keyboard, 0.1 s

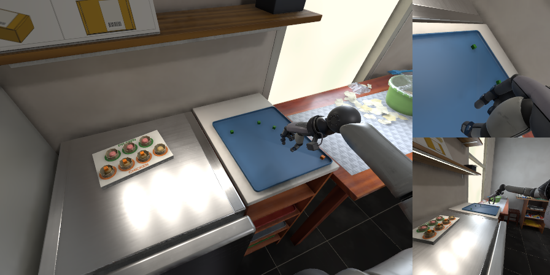R 277 489 452, 0 100 0, -53 0 85, 13, tips 12 21 104, 13 58 106, 6 37 62, -8 34 55. Base. Camera 563, 0 71 71, 100 0 0

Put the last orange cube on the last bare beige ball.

> d24 f2 q1
